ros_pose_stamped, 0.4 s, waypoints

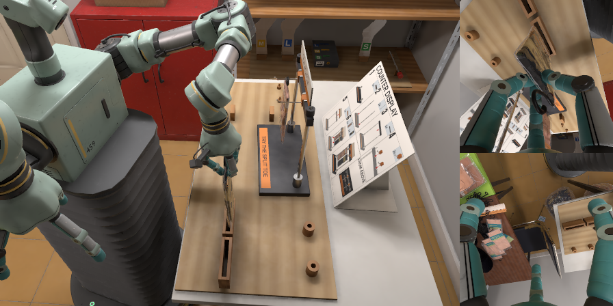R 284 -341 1219, 0 0 -100, 50 87 0, 142, tips 0 -82 147, 71 41 147, -71 41 147. L 454 14 1057, 14 4 -99, -96 -26 -15, 6, tips 0 17 147, 5 -5 146, -8 -6 145. Base. Camera 656 -520 1730, -24 64 -73, 94 33 -2
right_pose: {position: {x: 0.2844, y: -0.3414, z: 1.2188}, orientation: {x: -0.258, y: -0.966, z: -0.002, w: 0.001}}
right_gripper: {position: 0.1421}
right_thumb: {thumb_x: 0.0000, thumb_y: -0.0818, thumb_z: 0.1467}
right_index: {index_x: 0.0707, index_y: 0.0408, index_z: 0.1467}
right_middle: {middle_x: -0.0707, middle_y: 0.0408, middle_z: 0.1467}
left_pose: {position: {x: 0.4537, y: 0.0139, z: 1.0572}, orientation: {x: -0.791, y: 0.607, z: -0.044, w: 0.059}}
left_gripper: {position: 0.0063}
left_thumb: {thumb_x: 0.0000, thumb_y: 0.0167, thumb_z: 0.1465}
left_index: {index_x: 0.0045, index_y: -0.0052, index_z: 0.1460}
left_middle: {middle_x: -0.0081, middle_y: -0.0057, middle_z: 0.1447}
base: {forward: 0.0000, left: 0.0000, turn_left: 0.000}

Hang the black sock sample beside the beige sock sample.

right_pose: {position: {x: 0.2849, y: -0.3407, z: 1.2188}, orientation: {x: -0.257, y: -0.966, z: -0.004, w: 0.001}}
left_pose: {position: {x: 0.4617, y: 0.0886, z: 1.0732}, orientation: {x: -0.792, y: 0.606, z: -0.046, w: 0.060}}
left_gripper: {position: 0.0000}
left_thumb: {thumb_x: 0.0000, thumb_y: 0.0073, thumb_z: 0.1426}
left_index: {index_x: -0.0035, index_y: 0.0029, index_z: 0.1399}
left_middle: {middle_x: -0.0016, middle_y: -0.0006, middle_z: 0.1408}
base: {forward: -0.0001, left: 0.0003, turn_left: 0.001}
